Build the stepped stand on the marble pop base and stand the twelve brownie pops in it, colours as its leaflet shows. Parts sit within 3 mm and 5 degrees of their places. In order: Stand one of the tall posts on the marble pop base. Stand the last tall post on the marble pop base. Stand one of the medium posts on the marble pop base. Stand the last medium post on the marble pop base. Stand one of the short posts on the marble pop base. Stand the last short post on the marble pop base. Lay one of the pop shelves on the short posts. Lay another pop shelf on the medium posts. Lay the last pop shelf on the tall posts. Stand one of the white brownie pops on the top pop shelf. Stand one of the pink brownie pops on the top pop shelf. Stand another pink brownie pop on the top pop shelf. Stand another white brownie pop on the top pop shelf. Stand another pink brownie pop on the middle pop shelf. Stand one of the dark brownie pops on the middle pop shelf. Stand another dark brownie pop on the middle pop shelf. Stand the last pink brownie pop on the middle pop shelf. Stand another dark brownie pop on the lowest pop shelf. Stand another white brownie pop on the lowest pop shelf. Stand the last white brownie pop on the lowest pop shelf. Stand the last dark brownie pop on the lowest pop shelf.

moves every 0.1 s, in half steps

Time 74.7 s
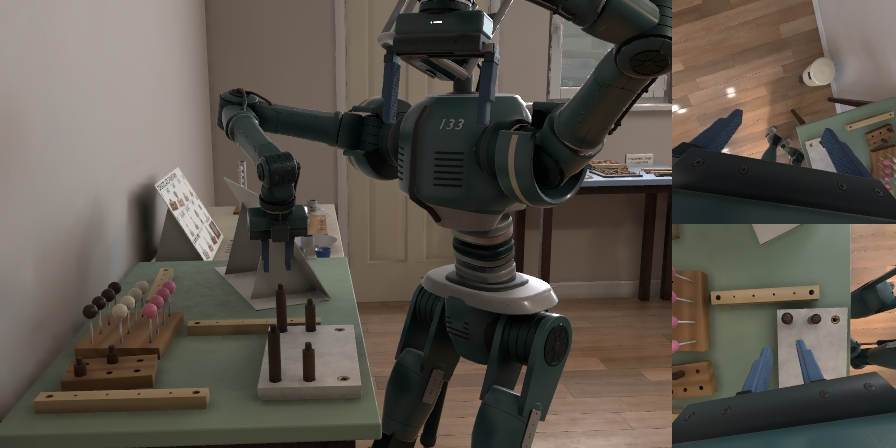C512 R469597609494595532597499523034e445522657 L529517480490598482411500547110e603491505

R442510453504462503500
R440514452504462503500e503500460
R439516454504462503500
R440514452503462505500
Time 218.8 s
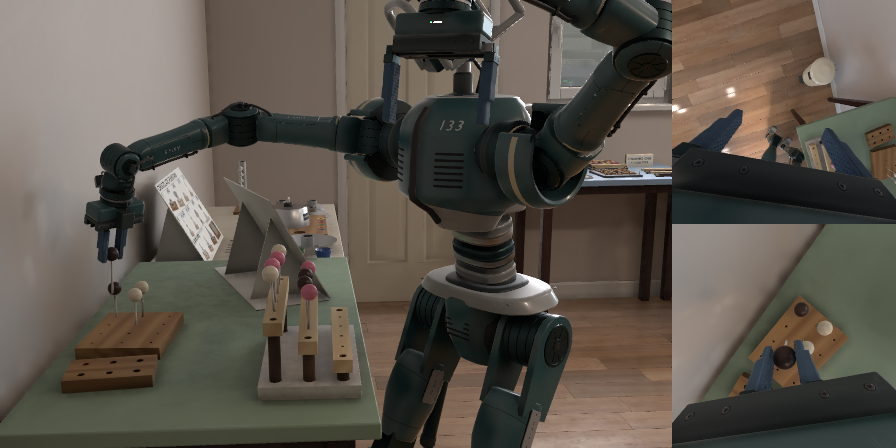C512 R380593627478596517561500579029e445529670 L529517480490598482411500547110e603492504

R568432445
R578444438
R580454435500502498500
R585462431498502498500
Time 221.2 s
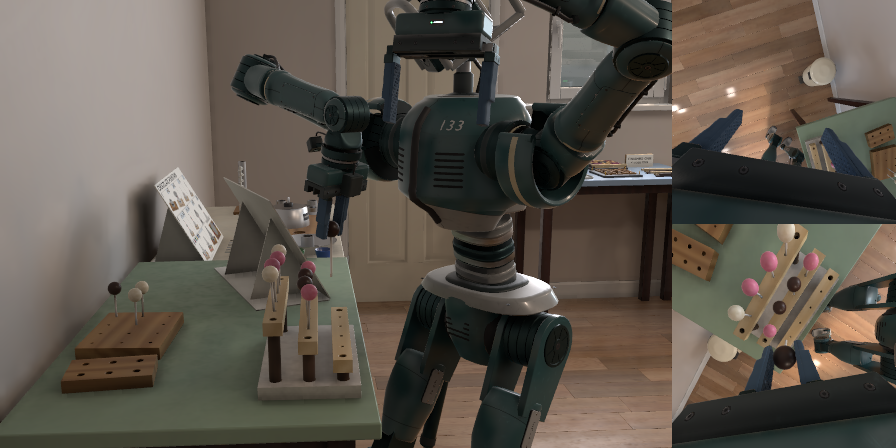C512 R496575573484597516568500574029e460504624 L529517480490598482411500547110e603492504

R534594491e509536455
R521594495
R513594496
R506582499
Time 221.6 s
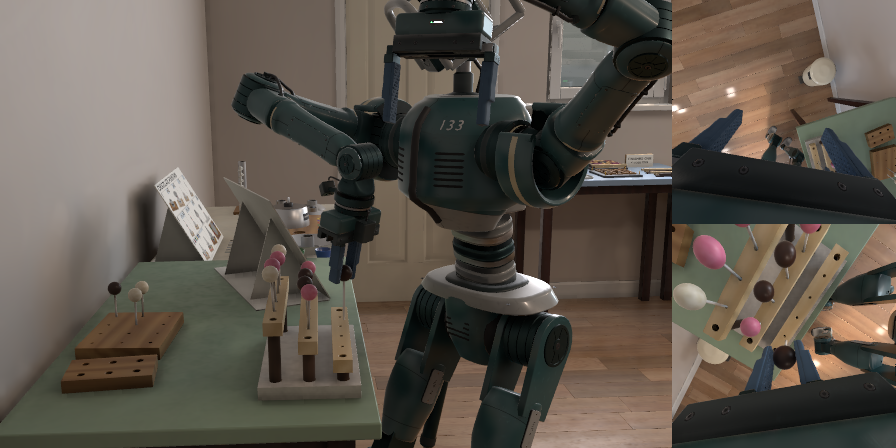C512 R500592572484597516568499574029e461513615 L529517480490598482411500547110e603492504

R502562500
R502534500
R500512500
hold
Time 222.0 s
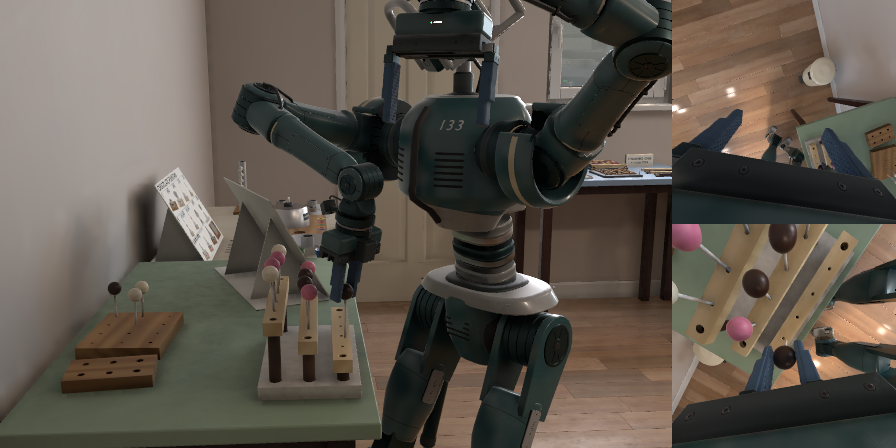C512 R501600572484597515568499574029e461518613 L529517480490598482412500547110e603492504

hold
R495508495500500500496
R491518493500500500509
R492522497
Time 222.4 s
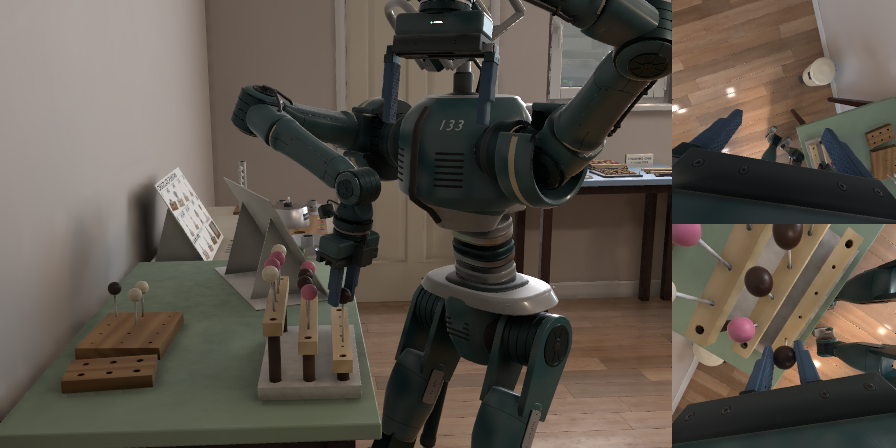C512 R499603571484597516568499574029e460519613 L529517480490598482411500547110e603492504

R496520501
R498516502500500500509
R498512500500500500509
R500506500500500500509
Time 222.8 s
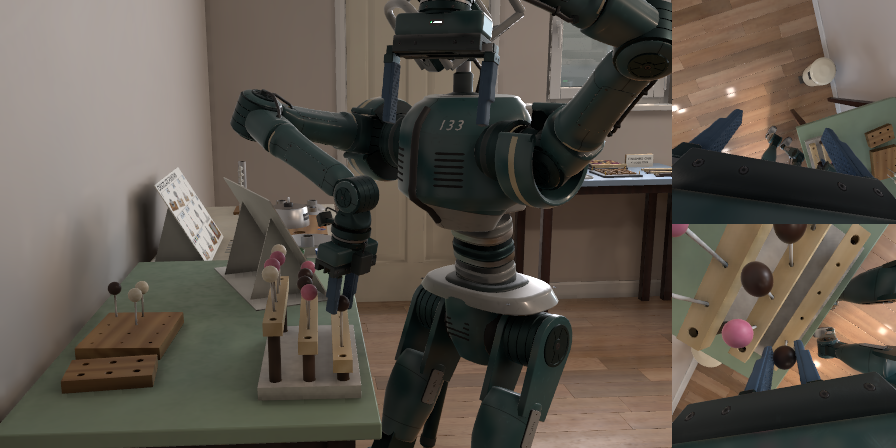C512 R499606571484597516568499574029e460521612 L529517480490598482411500547110e603492504

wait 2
R500500500
hold
R502506500
R504510503498500502500
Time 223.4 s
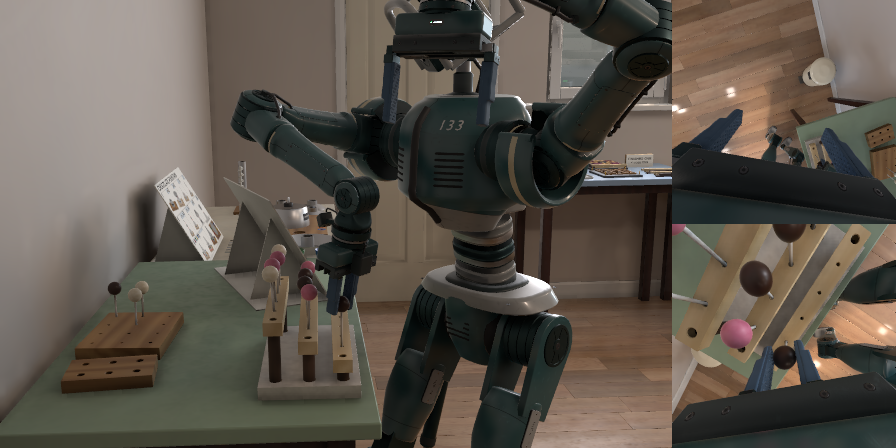C512 R499606571484598515568499574029e460521612 L529517480490598482412500547110e603492504

R504512503
R502514502498500500509
R502514502
R500514502
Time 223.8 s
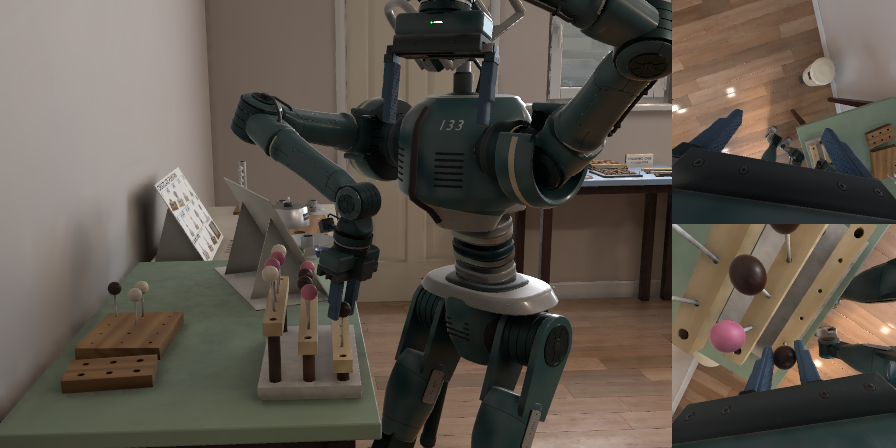C512 R499609572484598514568501574029e460522612 L529517480490598482411500547110e603492504

R500508500500500500509
R500506500500500500509
hold
R498504500500500500511
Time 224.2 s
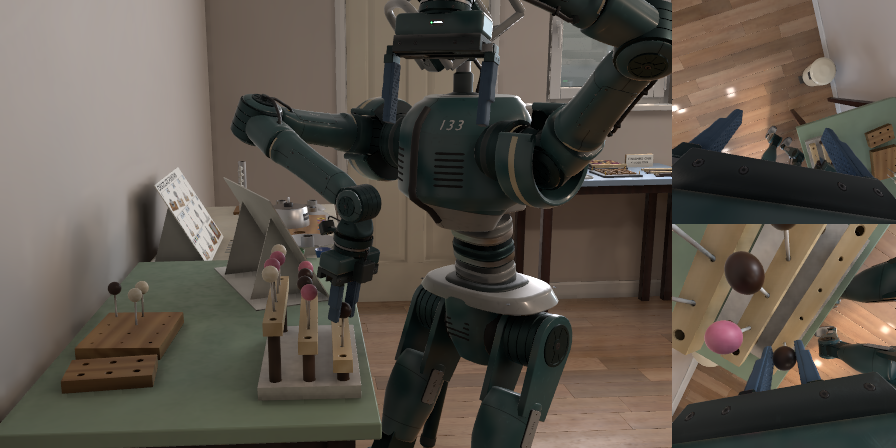C512 R500610572484598514568501574029e460523611 L529517480490598482412500547110e603492504

hold
hold
R500498500
hold
hold
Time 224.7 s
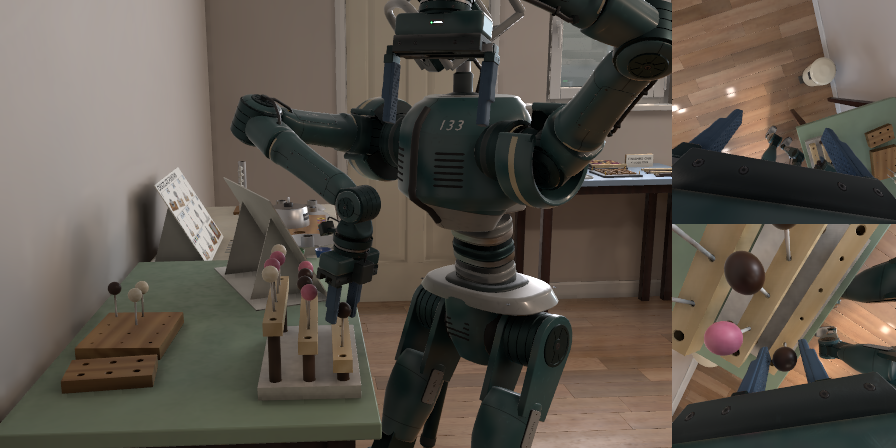C512 R499610572484598514568501574040e460523612 L529517480490598482411500547110e603492504

R500498500
R500492500
R500480500
R498456500
